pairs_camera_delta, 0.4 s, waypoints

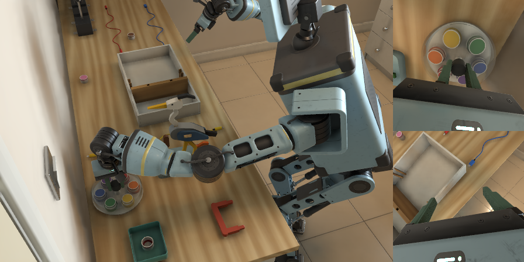R -14 -442 1743, -55 45 70, 31 -67 67, 110. L -268 180 1284, 0 70 71, -95 23 -23, 31. Base. Camera 1079, 0 -71 -70

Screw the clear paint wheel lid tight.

R: position x=-1 y=+0 z=+0 | L: position x=+0 y=+8 z=+8 rotation rx=-0.5 ry=+25.8 rz=+26.2 grip=-31 | base forward=+0 left=+0 turn_left=+0.0
